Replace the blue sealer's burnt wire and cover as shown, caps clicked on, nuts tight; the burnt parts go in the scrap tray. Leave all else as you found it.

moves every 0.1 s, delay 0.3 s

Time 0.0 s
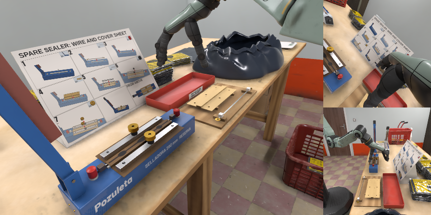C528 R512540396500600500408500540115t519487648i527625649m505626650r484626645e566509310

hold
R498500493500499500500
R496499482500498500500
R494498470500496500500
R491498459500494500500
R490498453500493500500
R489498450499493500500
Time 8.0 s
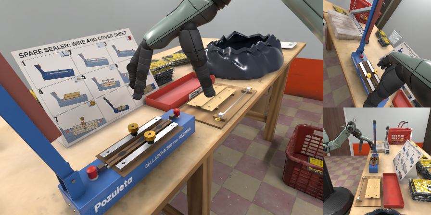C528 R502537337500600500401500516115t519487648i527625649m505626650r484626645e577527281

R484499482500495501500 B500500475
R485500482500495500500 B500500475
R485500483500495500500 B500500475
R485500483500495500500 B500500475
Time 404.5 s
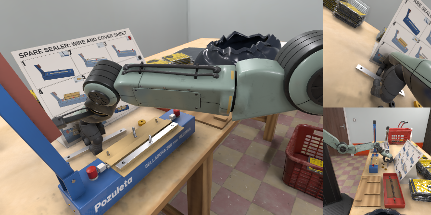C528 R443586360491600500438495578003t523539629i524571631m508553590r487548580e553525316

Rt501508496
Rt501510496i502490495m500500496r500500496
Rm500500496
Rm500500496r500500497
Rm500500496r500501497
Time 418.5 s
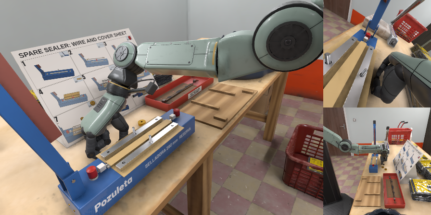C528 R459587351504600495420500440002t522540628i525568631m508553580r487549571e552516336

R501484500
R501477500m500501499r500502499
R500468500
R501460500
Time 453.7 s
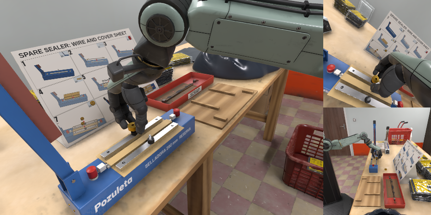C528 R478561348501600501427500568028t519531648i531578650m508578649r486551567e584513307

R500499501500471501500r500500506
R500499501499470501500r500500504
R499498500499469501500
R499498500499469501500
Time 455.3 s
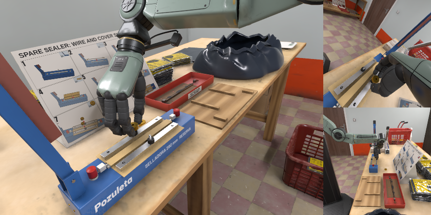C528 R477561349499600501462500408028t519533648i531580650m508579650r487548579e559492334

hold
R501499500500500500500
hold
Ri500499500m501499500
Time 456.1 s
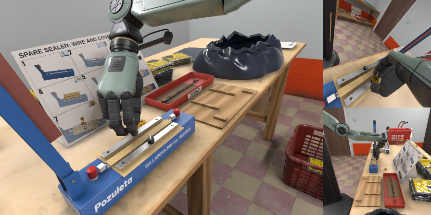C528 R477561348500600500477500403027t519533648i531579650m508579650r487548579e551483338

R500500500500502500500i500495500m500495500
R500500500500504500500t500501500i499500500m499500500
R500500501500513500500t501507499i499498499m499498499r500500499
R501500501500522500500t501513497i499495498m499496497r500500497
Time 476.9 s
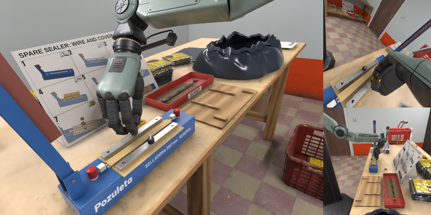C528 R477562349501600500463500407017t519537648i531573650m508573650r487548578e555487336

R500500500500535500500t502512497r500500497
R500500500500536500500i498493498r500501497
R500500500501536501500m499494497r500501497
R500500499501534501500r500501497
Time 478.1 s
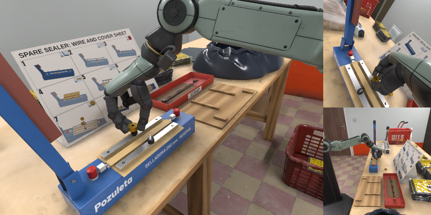C528 R478562348500600500404500527016t519538648i531573650m507572649r487551568e586513312

R500500500501530500500
R500500500500531500500
R500500500500531500500
R500500500500533499500
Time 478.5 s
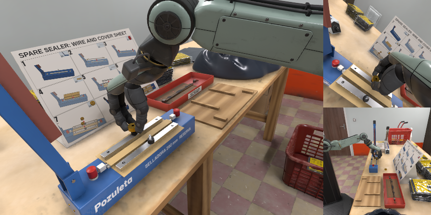C528 R478562348500600500426500567016t520538648i531573650m507572649r486551567e586514308

R500500500500536499500
R500500500501536499500
R500500500500535499500
R500499500500526499500t501513497m500496499
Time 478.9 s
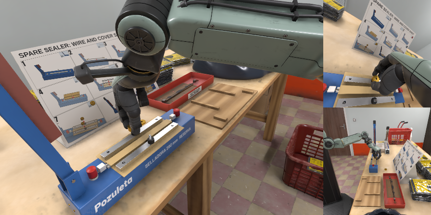C528 R478562348500600499467500594016t520538648i531573650m507572649r486551567e578511306

R500499500500512499500
hold
hold
R501500501500500500500
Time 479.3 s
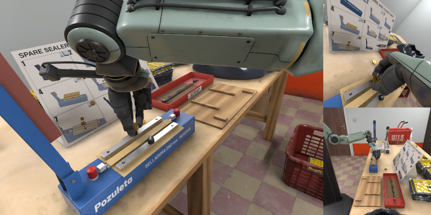C528 R477562348500600500510500599016t519538648i531572650m507572649r486551567e565504305

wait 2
R501500500500499500500t501507498i499496499m500498499
R501500500500496500500t501500500i500500501m500499500
R500500500500484500500t500499500i500501500m500501500
R500500500499472500500
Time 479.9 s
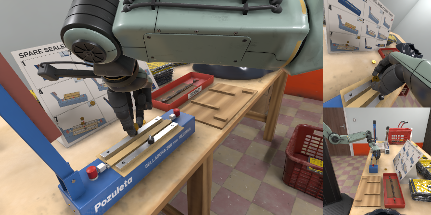C528 R477562348500600500511500599016t518538648i531573650m507572650r486551567e564503305

R501500500499466500500t500499500i500501499m500502500
R501500501500464501500i500501500
R500500500500465501500t499496500i500504500m500505500
R500500500500468501500i500504500m500504500
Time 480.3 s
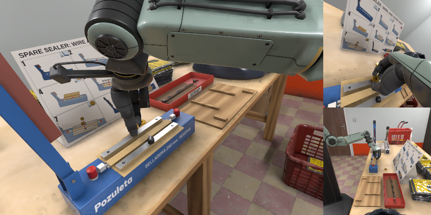C528 R478562348501600500481501598019t519536649i531574650m507574650r486551567e570507305

R500500500500469501500r500500501
R500500500500469501500t501500500r500498505
R500500501499470501500i500501500m501501500r500499506
R500500501499471500500r501499506
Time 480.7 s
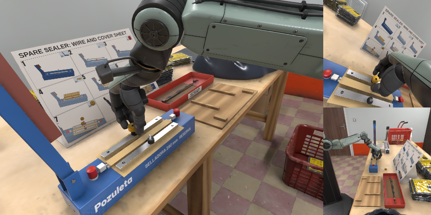C528 R478562348501600500435500576027t518532649i531578650m507578650r486551567e582512307

R500500500499472500500r501499506
R500500500499472501500r500499506
R501500500499471501500r500499504
R500500500499471500500
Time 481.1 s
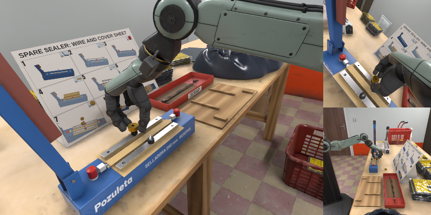C528 R478562349501600501408501540028t519532649i531579650m508579650r486550574e587514310

R499500501499470500500
R500501500499469500500
R500500500499468500500
R500499500499466499500
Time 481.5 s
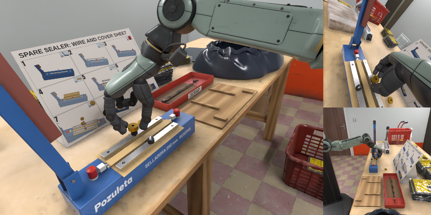C528 R478562348500600501400500496028t519532649i531579650m508579650r487549579e585512315

R500499500499464499500
R500500500499465500500
R500500500499466500500
R500499500500467499500
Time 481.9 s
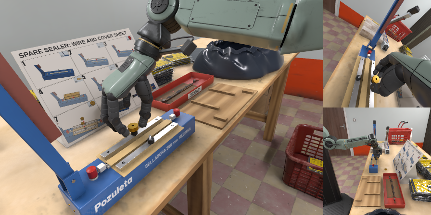C528 R477562349500600501415500448028t519532649i531579650m508579650r487549579e576507323

R500498500500470499500
R500499500500475499500
R500499500500478499500
R500499499500485499500
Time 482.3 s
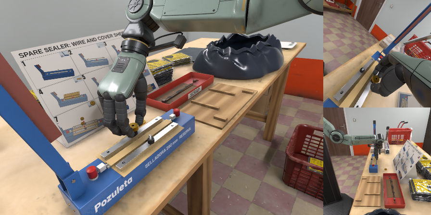C528 R477562349499600501451500413028t519532649i531579650m508579650r487549579e563495333

hold
R501500500500499500500
hold
hold
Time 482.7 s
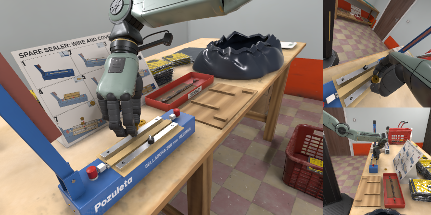C528 R477562348500600500477500403028t519532649i531579650m508579650r487549579e551483338

R500500500500502500500t500501500i500499500m500499500
Rt500505500i500495500m500495500
R500499500499502500500
R500499501499503500500t500505500i500495500m500495500
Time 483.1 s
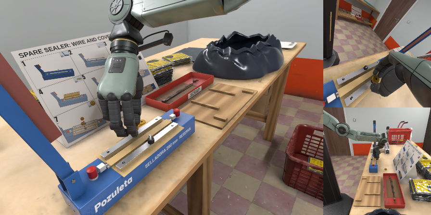C528 R477562348500600500477500403028t519532649i531579650m508579650r487549579e551482338

R500500500500503500500t500499500i500495500m500495500
R500500499500504500500t500499500i500499500m500498500
R500500500500512500500t501507498i499497499m500498499
R501500501500521500500t502514496i499496498m499497498r500500497
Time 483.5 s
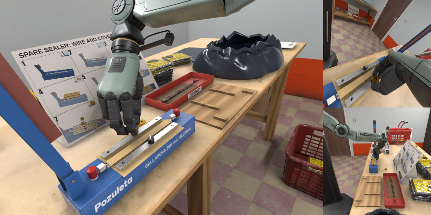C528 R477562349500600499473499404019t519536649i531575650m508574650r487549579e552484338

R501500500500526500500t502518495i499493498m499494497
R501500500500530500500i499493498r500500496
R501500499500534500500t503515496r500500497
R501500499501536500500r500500497
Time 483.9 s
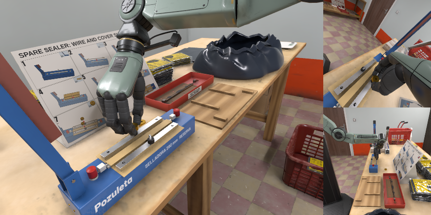C528 R477562349500600500452500412017t519537648i531574650m508573650r487549578e558491335

R500500499501536500500i498492497r500500497
R500500499500535501500r500501497
R500500499500534501500
R500500499501533500500r500501497
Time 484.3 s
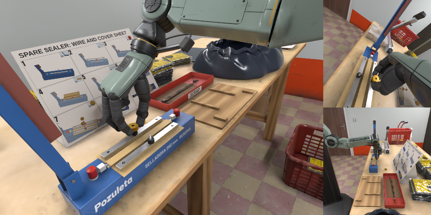C528 R478562349501600500415501448017t518538648i531574650m508573650r487549574e572504326

R500500499501531500500
R500500499501530500500r500501497
R500500499501530500500
R500500499501529500500
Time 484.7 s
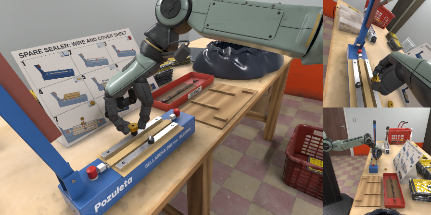C528 R478562349501600499400501496017t519538648i530574650m508573649r487550570e583511317

R499500499501529500500
R499500499501530500500i499492498r500501499
R499500499501530500500
R499500500501530500500
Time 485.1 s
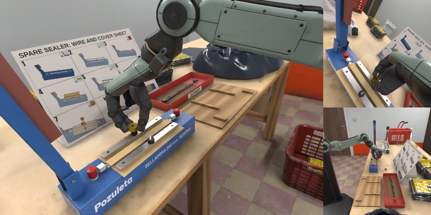C528 R478562349500600499408501540017t519538648i530574650m508573649r487551568e587514311

R499500500500531499500
R499500499500532499500
R499500499501534499500
R499500500501536499500
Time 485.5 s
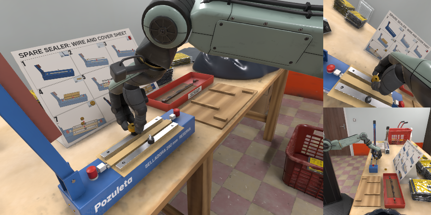C528 R478562348499600499436500577016t519538648i531574650m508572649r487552567e585513307

R499500500501536499500
R499500500500535499500
R499499500500524499500
R499499500500510499500
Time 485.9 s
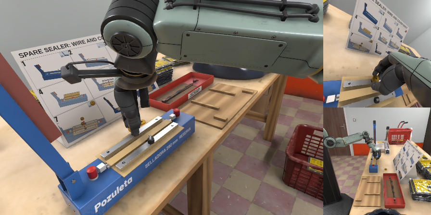C528 R478562348499600499483500598016t519538648i531574650m508572649r487552567e574509306

hold
hold
R499500500500499499500t502510498i499495499m500496499
R499500500500496499500t500502500i500499500m500499500
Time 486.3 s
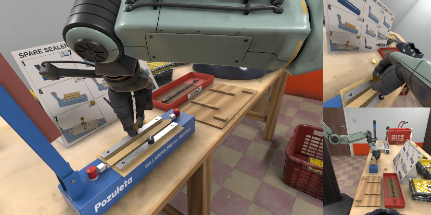C528 R478562348500600500511500599016t519538648i531574650m508572649r487552567e564503306

R500500501500484500500t500499500i500501500m500501500
R500500501500471501500
R501500500500466500500t500500499i500501500m500501500
R501500500500465500500t500499500i500501500m500501500
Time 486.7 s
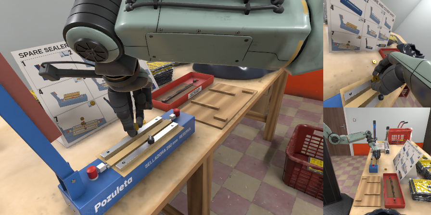C528 R477562348501600500505500600018t518537649i531574650m508573650r487552567e564503306

R500500500500465501500t500497500i500504500m500504500
R500501500500467501500t500496500m500504500
R501501500500469501500
R501500500499470501500t500499500m500502500r500498504
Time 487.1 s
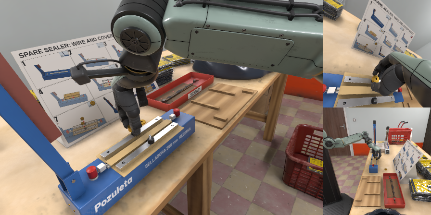C528 R478562348501600500456501590021t519535648i531576650m508574650r487552567e577510306

R501500501499470500500t501501500r500497507
R500500501500471500500r500498509
R500500500499471501500r500499507
R500500500499471501500m501501500r500500505
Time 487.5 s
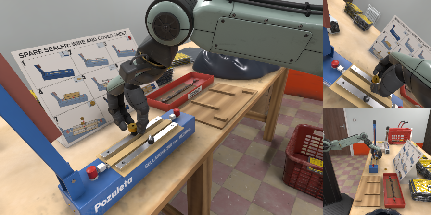C528 R478562348501600500420501559028t518532648i531579650m508578650r487550569e586514308

R500500501499471500500r500500503
R500501501499471500500r500500502
R500500500499470500500
R501500500499469500500
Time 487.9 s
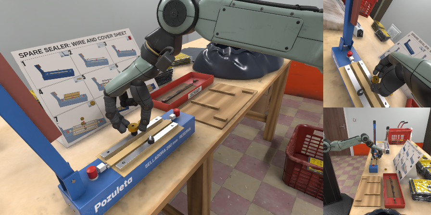C528 R477562348500600500402500519027t519533648i531579650m508579650r487549578e587513312

R500500500499468500500
R500500500499466500500
R500500500499464500500
R500499501499465500500
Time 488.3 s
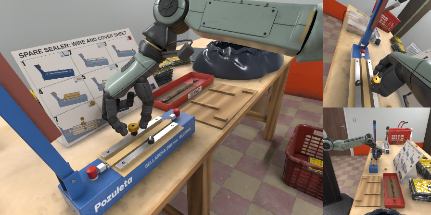C528 R477562349500600500404500473027t519533648i531579650m509580650r487548579e581510319

R500499500500466499500
R500499500500467499500
R500499500499471499500
R500499500499475499500
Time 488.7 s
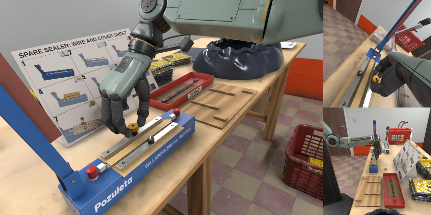C528 R477562349499600500431500427027t519533648i531579650m509580650r487549579e570502328

R500500500500478499500
R500499500500485500500
R500499499500494500500
hold
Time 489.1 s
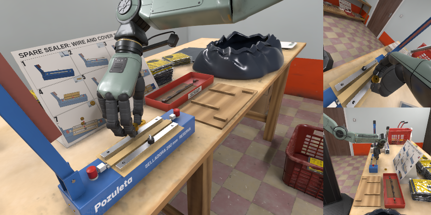C528 R477562349500600500468500405027t519533648i531579650m509580650r487549579e556488336

R501499500
hold
Ri500498500
Rt500503500i500495500m500496500
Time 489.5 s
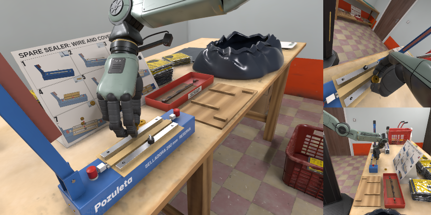C528 R477562348500600500477500403027t519533648i531579650m509580650r487549579e551482338

R500500500500501500500t500504500i500494500m500495500
R501500500500502500500t500504500i500494499m500495500
R501500500500503500500t500499500i500494500m500495500
R500500500500503500500i500499500m500495500
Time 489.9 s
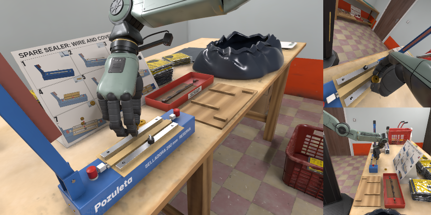C528 R477562349500600500476500403023t519534648i531576650m509578650r487549579e551482338

R500500500500503500500t501505499i499498499m500499499
R500500501500509500500t501511498i499495498m499497498r500500497
R500500501500518500500t501515496i499493497m499495497r500500496
R501500500500524500500t501512497i499493498
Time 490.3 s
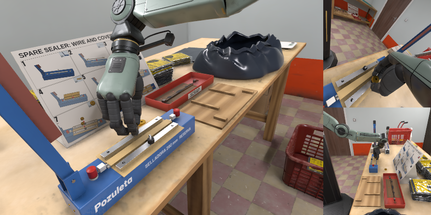C528 R477562348500600500472500404020t519534649i531573651m509573650r487549579e553484337

R500500500500529500500t502512497i498492498m500494498r500500497
R500500500500532500500t503512497i498492498r500500497
R500500500501534501500m500494498r500500497
R500500500501535501500r500501497
